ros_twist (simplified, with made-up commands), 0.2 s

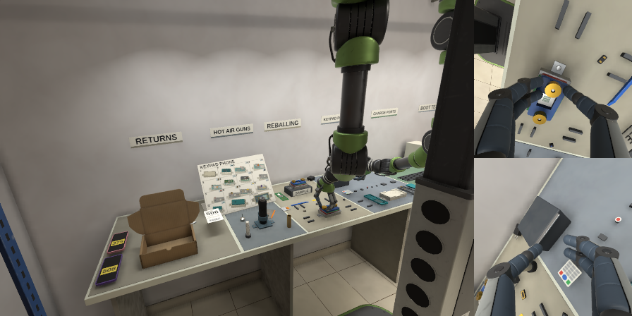R 532 -299 893, 75 -13 -65, -55 -67 -50, 32, tips 0 -25 145, 12 24 146, -12 24 146. L 381 35 832, -1 0 -100, 96 28 -1, 30, tips 0 24 146, 12 -23 147, -12 -23 147. Base. Camera -428 755 1411, 91 -30 -28, -32 -94 -7

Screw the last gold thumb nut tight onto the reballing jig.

right_twist: {linear: {x: 0.000, y: 0.000, z: 0.000}, angular: {x: 0.00, y: 0.00, z: 0.00}}
right_gripper: {position: 0.032}
right_thumb: {thumb_x: 0.000, thumb_y: 0.000, thumb_z: 0.000}
right_index: {index_x: 0.000, index_y: 0.000, index_z: 0.000}
right_middle: {middle_x: 0.000, middle_y: 0.000, middle_z: 0.000}
left_twist: {linear: {x: 0.000, y: 0.000, z: 0.000}, angular: {x: 0.01, y: 0.01, z: 1.98}}
left_gripper: {position: 0.030}
left_thumb: {thumb_x: 0.000, thumb_y: 0.000, thumb_z: 0.000}
left_index: {index_x: 0.000, index_y: 0.000, index_z: 0.000}
left_middle: {middle_x: 0.000, middle_y: 0.000, middle_z: 0.000}
cmd_vel: {linear: {x: 0.000, y: 0.000}, angular: {z: 0.00}}
